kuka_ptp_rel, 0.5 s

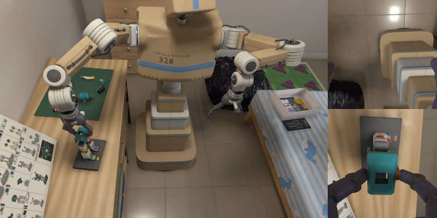R joints 128 5 136 74 52 48 108, 460 -442 988, 0 3 -100, 14 99 3, 36, tips 0 -25 145, 0 28 146. L joints 115 32 -99 118 -84 19 -95, 346 220 967, 0 0 -100, 0 -100 0, 126, tips 0 75 146, 0 -74 147. Torso joints 469. Base. Camera 943 -171 1784, -61 9 -79, 6 100 7

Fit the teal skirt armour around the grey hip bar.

R: PTP_REL {A1 -0.60, A2 -0.15, A3 -0.52, A4 0.07, A5 0.63, A6 -0.84, A7 0.47}
R: GRIP(21.2)
L: PTP_REL {A1 0.04, A2 -0.02, A3 0.01, A4 -0.07, A5 -0.03, A6 0.06, A7 -0.05}
